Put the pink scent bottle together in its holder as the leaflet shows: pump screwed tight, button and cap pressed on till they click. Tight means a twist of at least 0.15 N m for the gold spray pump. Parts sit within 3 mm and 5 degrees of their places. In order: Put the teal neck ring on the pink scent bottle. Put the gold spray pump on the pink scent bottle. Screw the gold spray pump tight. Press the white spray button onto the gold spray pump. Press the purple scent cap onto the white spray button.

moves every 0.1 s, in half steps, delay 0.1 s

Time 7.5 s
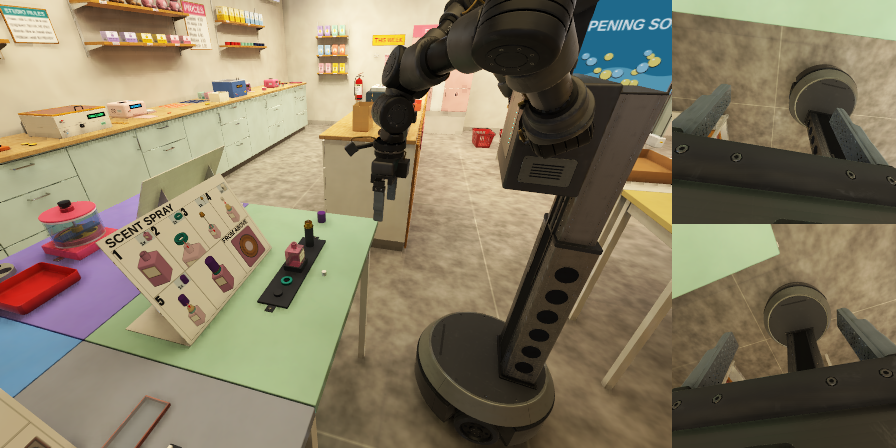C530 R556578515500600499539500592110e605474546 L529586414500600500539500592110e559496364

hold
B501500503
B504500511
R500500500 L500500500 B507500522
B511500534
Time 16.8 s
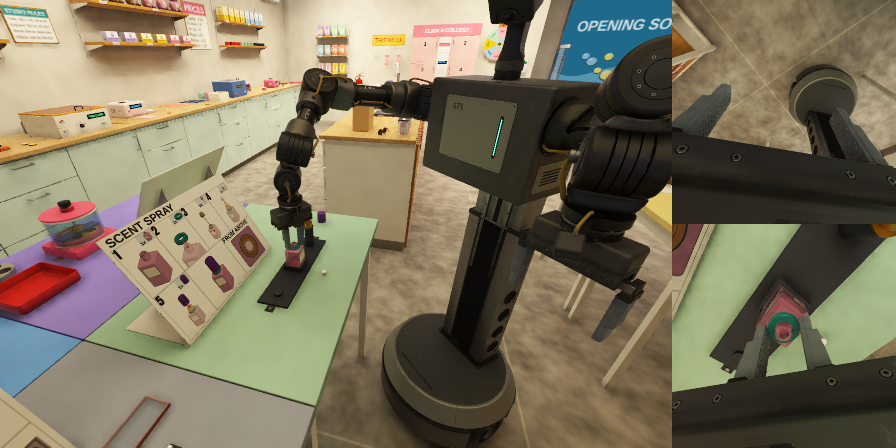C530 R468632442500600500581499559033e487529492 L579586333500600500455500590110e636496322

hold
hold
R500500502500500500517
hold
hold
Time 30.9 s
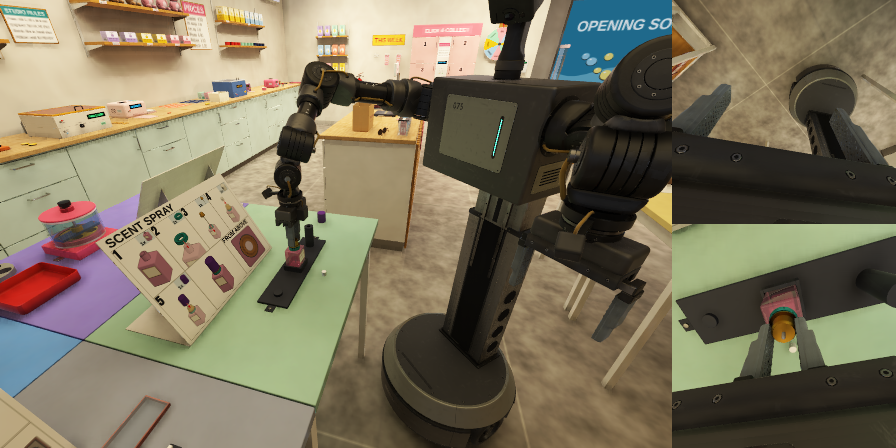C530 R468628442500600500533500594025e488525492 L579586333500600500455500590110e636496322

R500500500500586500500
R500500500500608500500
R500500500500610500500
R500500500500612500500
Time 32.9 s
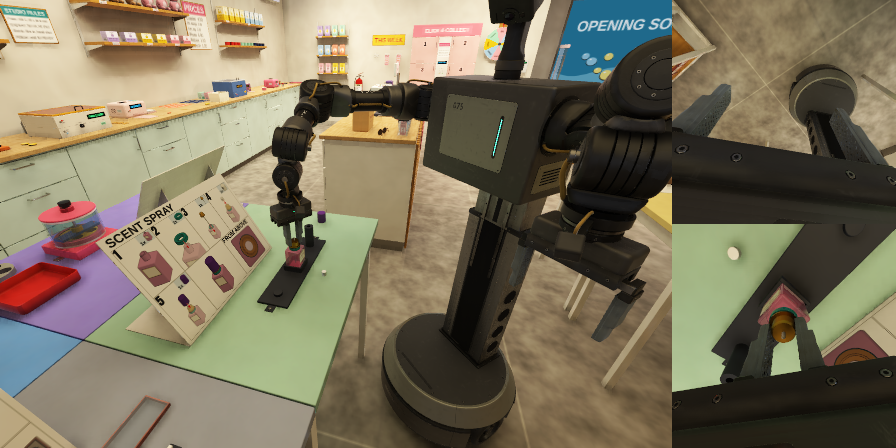C530 R468628443500600500415500447025e485536496 L579586333500600500455500590110e636496322

R500502500500612500500e500502498
R500502500498610500500e500496500
R502502500498610500500e500496502
R502500498498610500500e500502502
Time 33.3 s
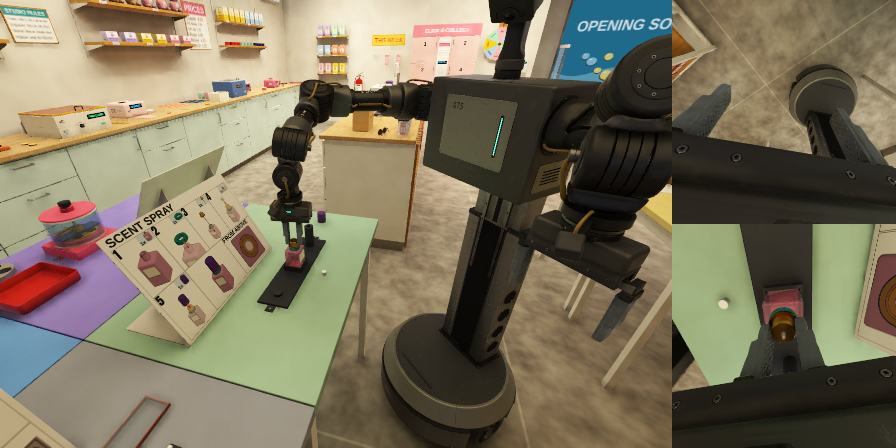C530 R468629443500600500403500525025e485536496 L579586333500600500455500590110e636496322

R500500498500612498500e498506502
R500500498500612498500
R500500500500604500500
R500500500498566500500
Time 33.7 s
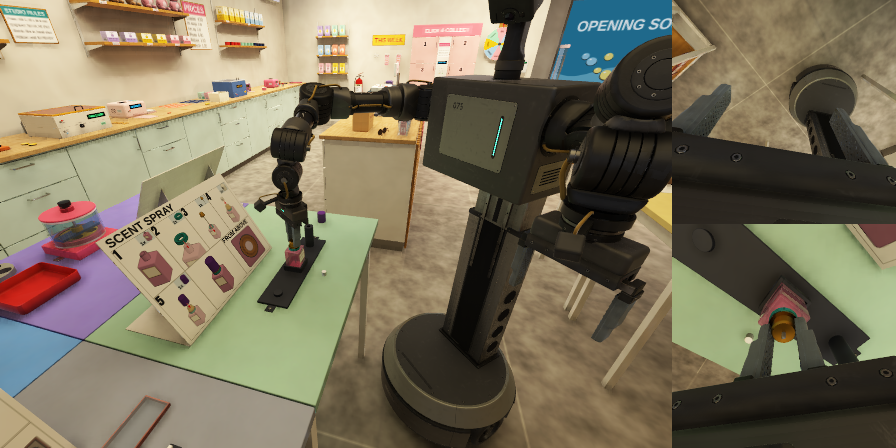C530 R468629442500600501451499587025e485538496 L579586333500600500455500590110e636496322

R500500500498526500500
hold
hold
R500500500500500500516
hold
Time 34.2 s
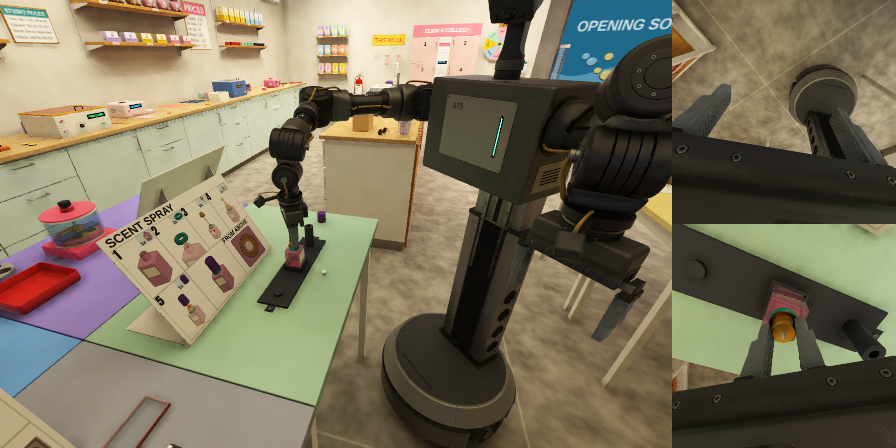C530 R468629442500600500469500595025e485540497 L579586333500600500455500590110e636496322

hold
hold
R500500500500492500500
R502500500500456500500e500484498
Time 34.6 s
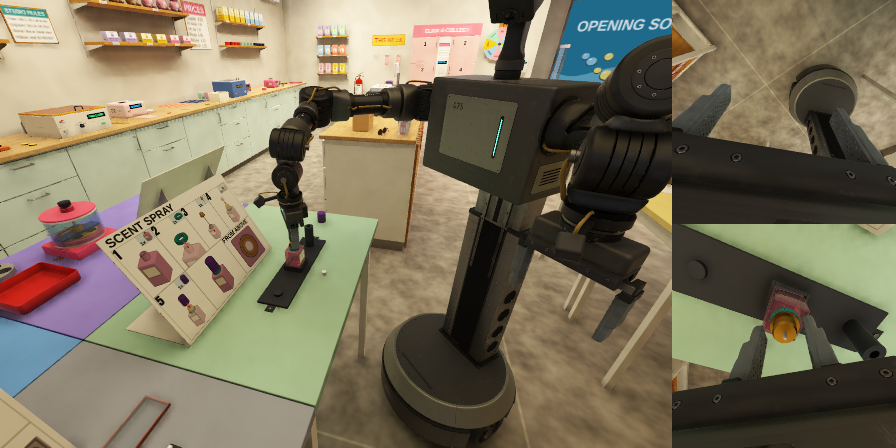C530 R468629442500600500469500595041e485540497 L579586333500600500455500590110e636496322

R502500500500418500500
R500498500500398500500
R500500500500394500500
R498498502500392500500e503474495
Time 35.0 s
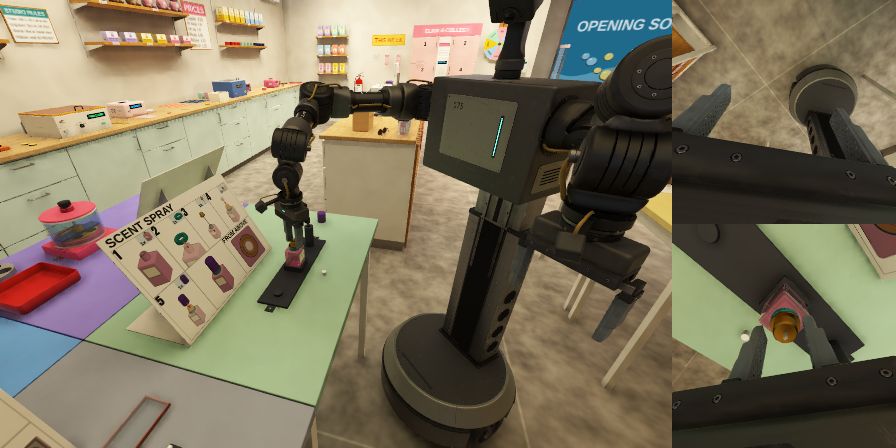C530 R468629442500600500428500569041e485537496 L579586333500600500455500590110e636496322

R500500502500394500500
R500500500500394500500e507470489
R502500500502394500500
R500498500502394500500
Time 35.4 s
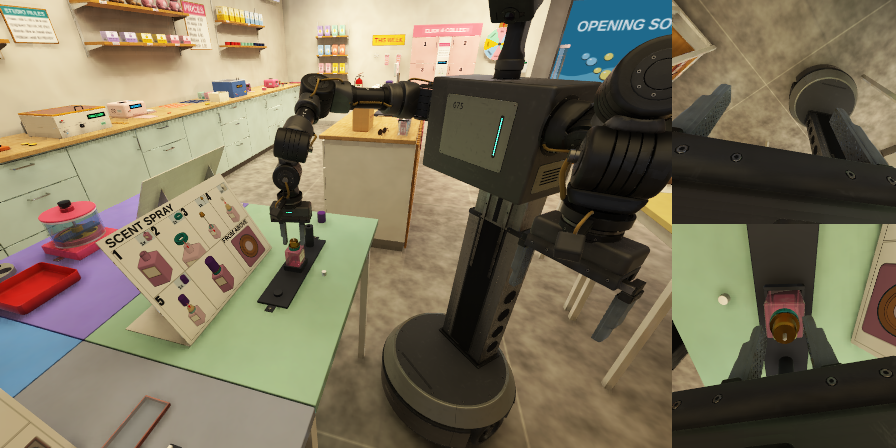C530 R468629442500600500400500498041e486531494 L579586333500600500455500590110e636496322

R500500500500394500500e503488497
R500500500500392500500
R500500502500394500500e499498504
R500498500500392500500e497508505
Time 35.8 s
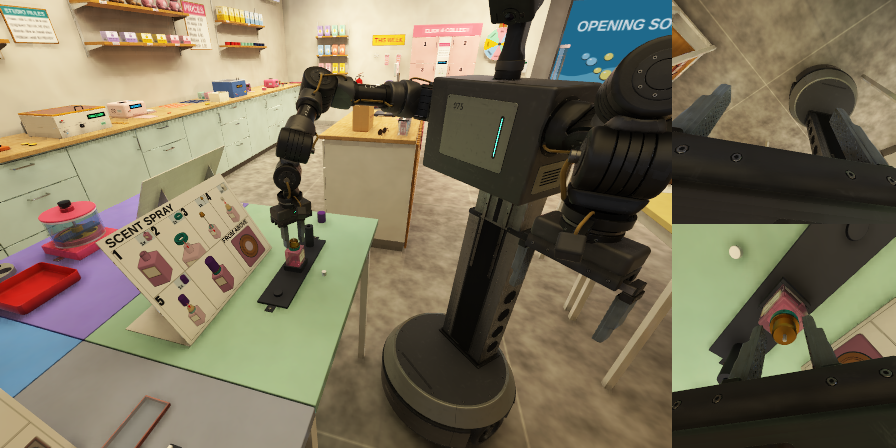C530 R468629442500600500437500422041e487528492 L579586333500600500455500590110e636496322

R500500502500392500500
R500500500500392500500e500502500
R500500500500394500500e500502502
R500500500500394500500e500500500
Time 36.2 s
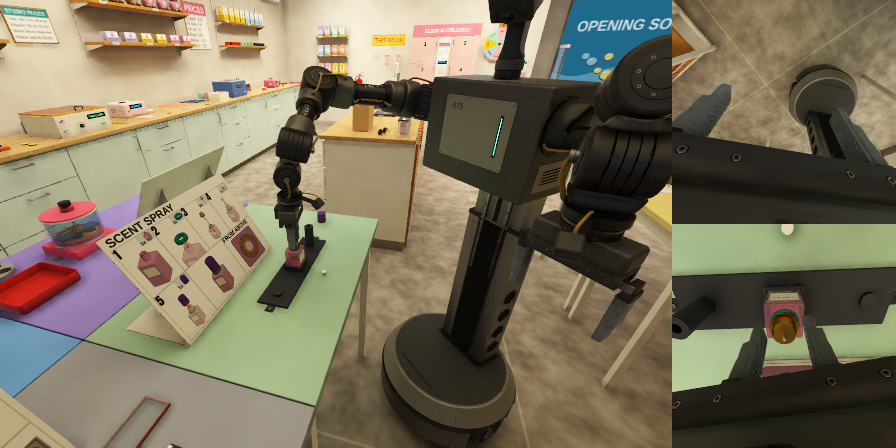C530 R468629442500600500500500400041e487528493 L579586333500600500455500590110e636496322

R500500500500394500500e500500500
R500500500500394500500e500500500
R500500502500394500500e500500500
R500498500500392500500e500500500
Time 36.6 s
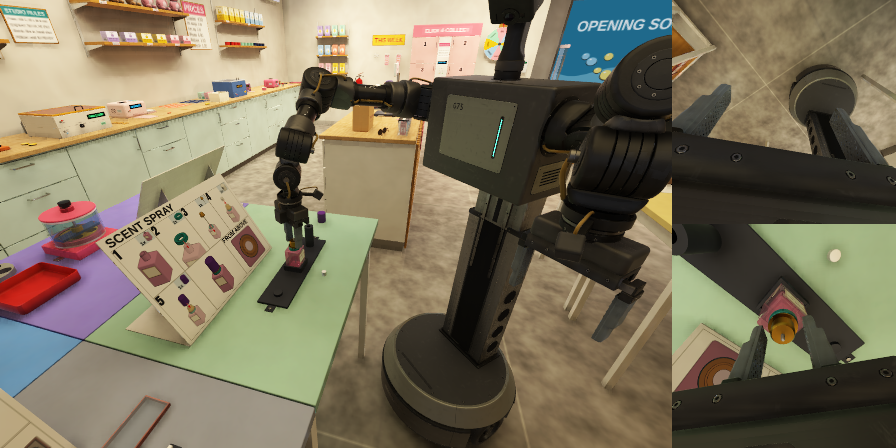C530 R468629442500600500576500435041e487528493 L579586333500600500455500590110e636496322

R502500500500392500500e500500500
R500500500500394500500e500500498
R500500500500394500500e500500500
R500500500500394500500e500500498
